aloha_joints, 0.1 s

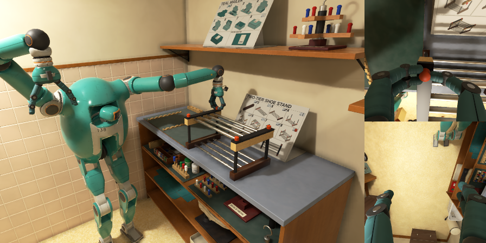R joints -10 146 39 83 -39 98 114, 400 -308 1252, 0 0 -100, -1 100 0, 126, tips 0 -75 146, 12 74 147, -12 74 147. L joints 107 27 101 61 84 97 -78, 498 552 1041, -2 3 -100, 98 -20 -3, 10, tips 0 16 129, 12 -12 131, -12 -11 130. Torso joints 470. Base. Camera 1345 -520 1485, -69 63 -36, 69 73 -4
[1.869, 0.468, 1.762, 1.069, 1.465, 1.693, -1.359, 0.08, 0.000, 0.016, 0.129, 0.012, -0.012, 0.131, -0.012, -0.011, 0.130, -0.176, 2.547, 0.688, 1.440, -0.686, 1.716, 1.984, 1.00, 0.000, -0.075, 0.146, 0.012, 0.074, 0.147, -0.012, 0.074, 0.147, 0.470, 0.000, 0.000, 0.000]

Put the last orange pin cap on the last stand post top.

[1.868, 0.468, 1.763, 1.069, 1.466, 1.693, -1.359, 0.10, 0.000, 0.018, 0.129, 0.012, -0.014, 0.131, -0.012, -0.013, 0.130, -0.175, 2.547, 0.689, 1.440, -0.686, 1.716, 1.984, 1.00, 0.000, -0.075, 0.146, 0.012, 0.074, 0.147, -0.012, 0.074, 0.147, 0.470, 0.000, 0.000, 0.000]
